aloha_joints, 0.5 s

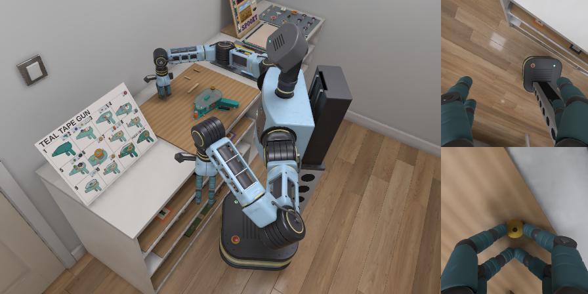R joints 75 49 -77 63 -99 87 -102, 570 -377 25, 0 0 -100, 44 -90 0, 17, tips 18 -16 131, 19 18 131, -19 6 127, -19 -7 127. L joints 168 85 -131 127 -61 116 -43, 302 330 274, 0 0 -100, 0 -100 0, 112, tips 19 66 131, 19 -66 131, -19 -66 131, -19 66 131. Torso joints 624. Base. Camera 278 882 1064, -1 -66 -75, -100 -5 6
[2.941, 1.488, -2.287, 2.223, -1.071, 2.017, -0.758, 1.00, 0.019, 0.066, 0.131, 0.019, -0.066, 0.131, -0.019, -0.066, 0.131, -0.019, 0.066, 0.131, 1.314, 0.849, -1.350, 1.108, -1.735, 1.516, -1.778, 0.16, 0.018, -0.016, 0.131, 0.019, 0.018, 0.131, -0.019, 0.006, 0.127, -0.019, -0.007, 0.127, 0.624, 0.000, 0.000, 0.000]

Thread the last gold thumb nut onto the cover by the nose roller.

[2.941, 1.488, -2.286, 2.224, -1.071, 2.018, -0.757, 1.00, 0.019, 0.066, 0.131, 0.019, -0.066, 0.131, -0.019, -0.066, 0.131, -0.019, 0.066, 0.131, 1.353, 1.026, -1.326, 1.460, -1.694, 1.609, -1.961, 0.02, 0.018, -0.005, 0.127, 0.019, 0.000, 0.124, -0.019, 0.001, 0.125, -0.019, -0.002, 0.125, 0.624, 0.000, 0.000, 0.000]
